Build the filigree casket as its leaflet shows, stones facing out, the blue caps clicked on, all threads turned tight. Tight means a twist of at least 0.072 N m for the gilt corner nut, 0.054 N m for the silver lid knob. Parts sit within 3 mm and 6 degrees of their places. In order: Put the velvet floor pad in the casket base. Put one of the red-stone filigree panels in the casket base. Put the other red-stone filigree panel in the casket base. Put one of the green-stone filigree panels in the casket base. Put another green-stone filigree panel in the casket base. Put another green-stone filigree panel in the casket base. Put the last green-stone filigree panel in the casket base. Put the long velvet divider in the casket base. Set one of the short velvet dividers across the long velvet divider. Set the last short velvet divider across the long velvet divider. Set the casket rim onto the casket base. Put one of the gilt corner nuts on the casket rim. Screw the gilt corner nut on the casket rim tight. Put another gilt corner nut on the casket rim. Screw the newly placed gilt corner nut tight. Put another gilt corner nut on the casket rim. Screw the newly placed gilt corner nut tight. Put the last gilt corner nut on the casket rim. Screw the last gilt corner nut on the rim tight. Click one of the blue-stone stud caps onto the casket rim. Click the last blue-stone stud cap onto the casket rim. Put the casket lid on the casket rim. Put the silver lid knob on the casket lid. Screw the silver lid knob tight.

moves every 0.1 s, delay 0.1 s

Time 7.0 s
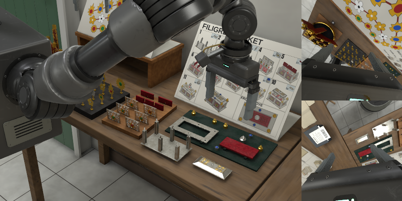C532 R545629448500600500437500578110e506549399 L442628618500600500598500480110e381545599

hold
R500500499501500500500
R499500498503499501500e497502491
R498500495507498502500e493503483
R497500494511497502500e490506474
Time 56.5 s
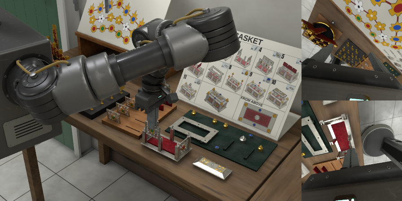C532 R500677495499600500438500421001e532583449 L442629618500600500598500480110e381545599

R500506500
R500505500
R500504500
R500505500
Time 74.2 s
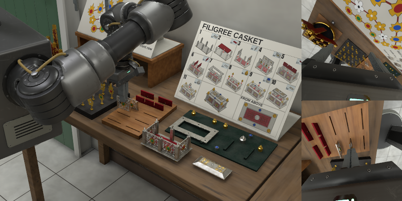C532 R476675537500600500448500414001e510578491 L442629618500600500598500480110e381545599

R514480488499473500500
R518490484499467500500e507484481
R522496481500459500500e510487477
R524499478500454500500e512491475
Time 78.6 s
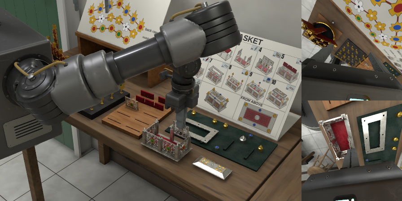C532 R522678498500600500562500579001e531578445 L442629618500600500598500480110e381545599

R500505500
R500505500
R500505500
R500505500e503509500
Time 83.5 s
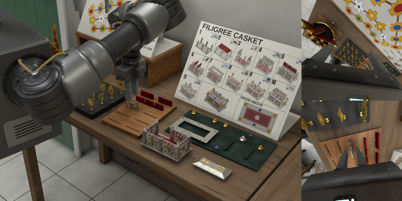C532 R482683548500600500558500582024e506586498 L442629618500600500598500480110e381545599

R501509500
R500509500
R500507500
R500504500
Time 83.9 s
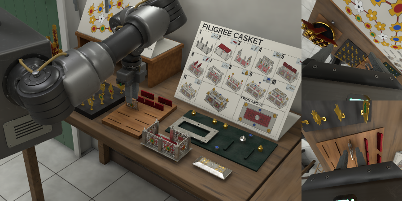C532 R483686548500600500558500582024e507589499 L442629618500600500598500480110e381545599

hold
hold
R499500499500500500476
hold
R500500500
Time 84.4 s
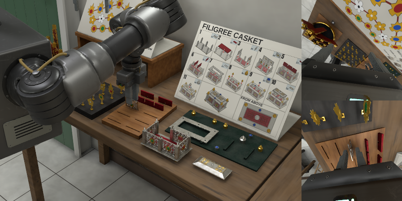C532 R482687548500600500558500582024e507589499 L442629618500600500598500480110e381545599

hold
hold
hold
hold
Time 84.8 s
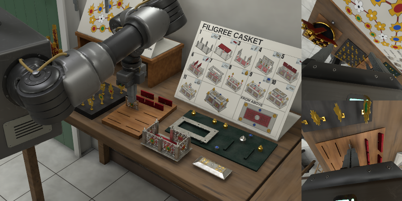C532 R482687548500600500558500582001e507589499 L442629618500600500598500480110e381545599

hold
R500494500
R500487499500501500500
R501475498500504500500
R502466496500508500500
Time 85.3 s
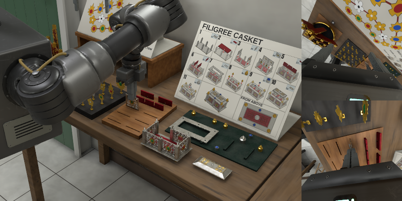C532 R483681548500600500560500580001e507585498 L442629618500600500598500480110e381545599

R504465494500514500500
R506471490500520500500
R509481487500528500500e509489484
R511491484500535500500e512496484
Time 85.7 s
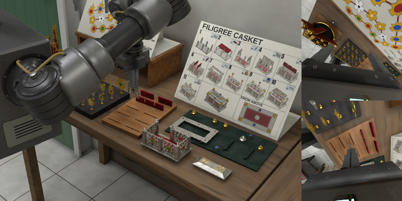C532 R486668543500600500584500554001e509578491 L442629618500600500598500480110e381546599

R513497481500542500500e513497483
R515499478500548500500e514496480
R516500476500553501500e516499477
R516500475500555501500e517502476
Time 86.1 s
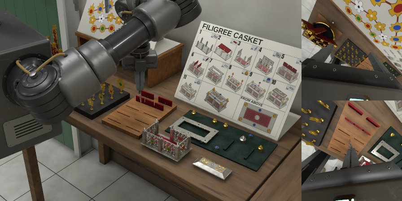C532 R492668534500600500599500484001e516577483 L442629618500600500598500480110e381545599

R516500475499556500500e513497477
R516500475499556500500e512497477
R516499475500555500500e515502474
R517500474500556500500e513499473
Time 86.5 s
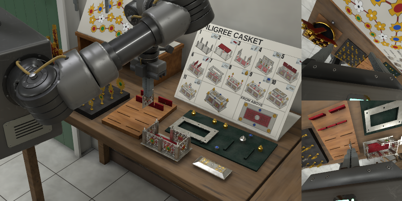C532 R499668523500600500555500417001e522577472 L442629618500600500598500480110e381545599

R517500475500556500500e509495475
R516500476499555500500e509498475
R514499478499550500500e510503476
R513500480500544500500e509504478
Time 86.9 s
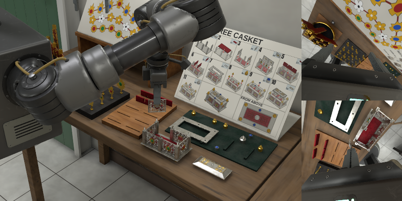C532 R505668514500600500489500401001e526577461 L442629618500600500598500480110e381546599

R511500483500537500500
R509500486500530500500
R506502490500522500500
R504504493499516500500
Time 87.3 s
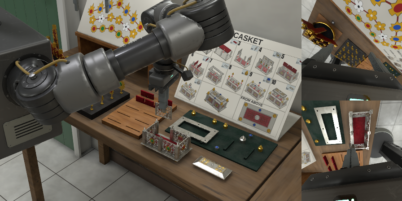C532 R509669508500600500444500417001e529578454 L442629618500600500598500480110e381545599

R502505496499509500500
R501505498500504500500
hold
hold
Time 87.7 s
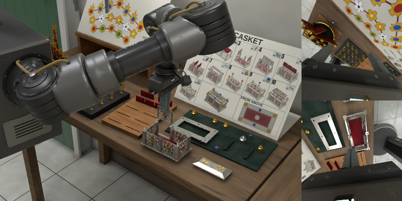C532 R510670507500600500438500421001e530580453 L442629618500600500598500480110e381545599

hold
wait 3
R500501500
R500503500
R499505500
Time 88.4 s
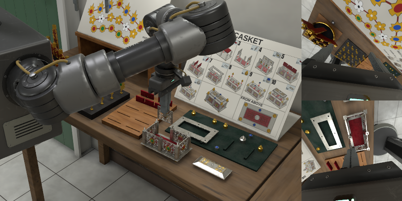C532 R510671507500600500439500421001e530580453 L442629618500600500598500480110e381545599

R499505501
R500505500
R500505500
R500506500
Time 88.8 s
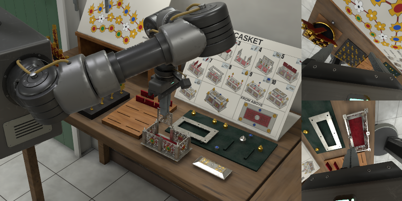C532 R510673507500600500439500421001e530582454 L442629618500600500598500480110e381545599

R500506500
R500505500
R500505500
R500505500
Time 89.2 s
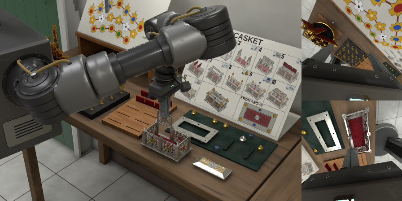C532 R510675507500600500439500421001e531584455 L442629618500600500598500480110e381545599

R500505500
R500505500
R500505500
R500505500
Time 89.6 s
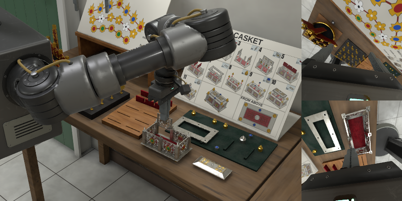C532 R510678507500600500439500421001e531585455 L442629618500600500598500480110e381545599

R500505500
R500505500
R500505500
R500505500
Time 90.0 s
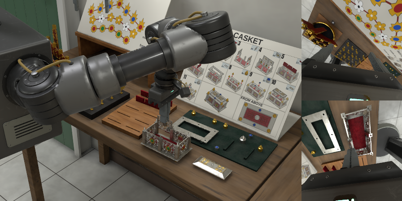C532 R510680507500600500439500421001e532587456 L442629618500600500598500480110e381545599

R500505500
R500505500e500500501
R500505500
R500505500
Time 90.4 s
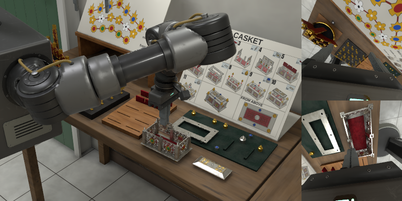C532 R510682507500600500439500421001e532588456 L442629618500600500598500480110e381545599

R500506500
R500506500
R500505500
R500504500
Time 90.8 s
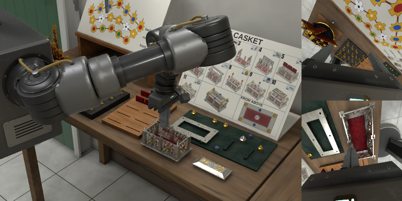C532 R510685507500600500439500421001e532590457 L442629618500600500598500480110e381545599

R500504500
R500504500500500500515
hold
hold
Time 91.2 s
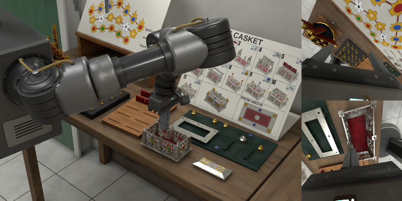C532 R510686507500600500439500421016e532591457 L442629618500600500598500480110e381545599

hold
hold
hold
R499495500
R499489501500500500508
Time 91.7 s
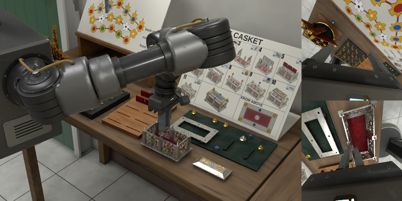C532 R510685507500600500439500421016e532590457 L443629618500600500598500480110e381545599

R499482503
R498479506
R497483512
R495490520
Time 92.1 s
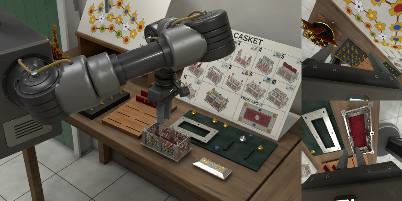C532 R509678510500600500439500421024e530585458 L442628618500600500598500480110e381545599

R493496529500499500500
R491499536e487497533
R488500544500499500500
R487500549500498500500
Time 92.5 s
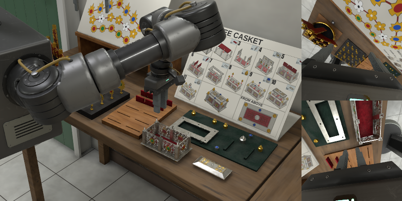C532 R505677525500600500440500420024e525584472 L443629618500600500598500480110e381545599

R487500549
R488500546
R490502540501499500500
R492506532
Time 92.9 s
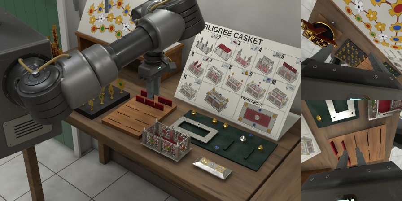C532 R500677545499600499441499419024e515587489 L442629618500600500598500480110e381545599

R494514524
R495520517
R498518510
R500513504500499499500
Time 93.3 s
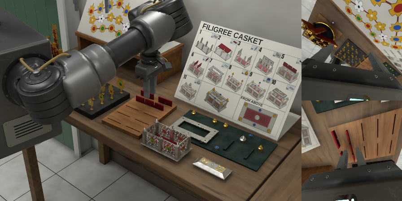C532 R498684553499600500441499419024e510593497 L442629618500600500598500480110e381545599

R500506501
hold
hold
hold
hold
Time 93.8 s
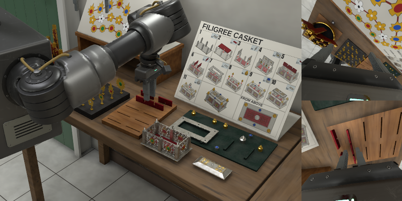C532 R498686553500600500442500418024e510594497 L442629618500600500598500480110e381545599

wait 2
R500503499e500500500
R500507499e500501500
R499509500
R499509500
